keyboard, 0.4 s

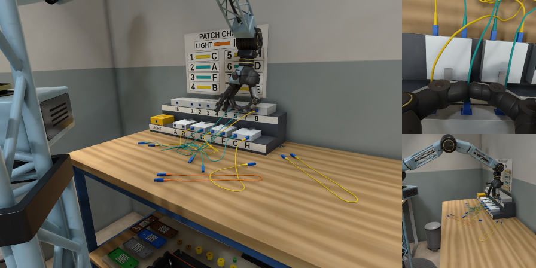R 158 200 1009, -11 99 -5, -80 -6 60, 0, tips 0 -12 158, 30 98 175, 0 8 161, -30 97 176. Base. Camera 347, -1 28 96, 100 4 0

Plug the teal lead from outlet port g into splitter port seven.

> a1 s1
